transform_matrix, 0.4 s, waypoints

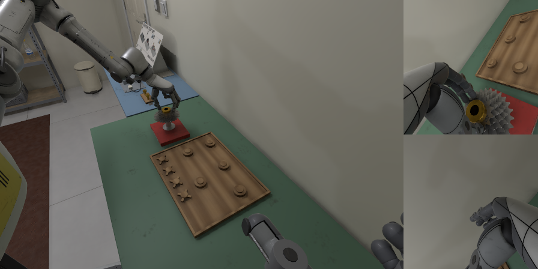R 535 -232 507, 14 99 -3, 94 -14 -31, 104, tips 9 -10 133, 25 112 135, 7 113 135, -11 113 131. L 464 542 138, -1 0 -100, -95 30 1, 45, tips 14 -20 134, 25 -81 136, 7 -81 135, -11 -44 71. Base. Camera 428 -276 654, 17 75 -64, 97 -25 -3
right matrix: 0.309 0.941 0.138 0.535 -0.016 -0.141 0.990 -0.232 0.951 -0.308 -0.029 0.507; gripper: 0.104; thumb: 0.009 -0.010 0.133; index: 0.025 0.112 0.135; middle: 0.007 0.113 0.135; ring: -0.011 0.113 0.131
left matrix: -0.301 -0.953 -0.009 0.464 -0.954 0.301 0.005 0.542 -0.002 0.010 -1.000 0.138; gripper: 0.045; thumb: 0.014 -0.020 0.134; index: 0.025 -0.081 0.136; middle: 0.007 -0.081 0.135; ring: -0.011 -0.044 0.071
base: 0.000 0.000 0.000

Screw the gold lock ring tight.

right matrix: 0.308 0.941 0.139 0.535 -0.016 -0.141 0.990 -0.232 0.951 -0.307 -0.028 0.507
left matrix: 0.178 -0.984 -0.004 0.464 -0.984 -0.178 -0.002 0.540 0.002 0.004 -1.000 0.137; gripper: 0.046; thumb: 0.013 -0.020 0.134; ring: -0.010 -0.043 0.070
